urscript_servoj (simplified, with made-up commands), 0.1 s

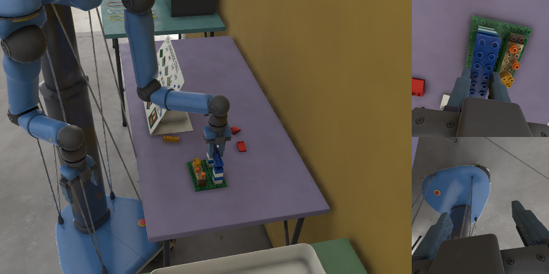R joints 6 -32 143 0 -111 -6, 230 -231 928, 0 0 -100, 0 -100 0, 94. L joints 5 -2 109 0 -107 -43, 420 244 874, 0 0 -100, -61 -79 0, 31. Torso joints 736. Base. Camera 1092 -748 1969, -45 62 -65, 79 62 4
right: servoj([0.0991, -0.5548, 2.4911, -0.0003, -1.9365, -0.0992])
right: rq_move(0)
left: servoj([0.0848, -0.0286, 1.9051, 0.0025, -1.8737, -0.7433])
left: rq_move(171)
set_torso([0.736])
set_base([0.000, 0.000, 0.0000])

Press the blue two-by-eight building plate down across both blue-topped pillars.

left: servoj([0.0868, -0.0279, 1.9037, 0.0036, -1.8741, -0.7453])
left: rq_move(255)
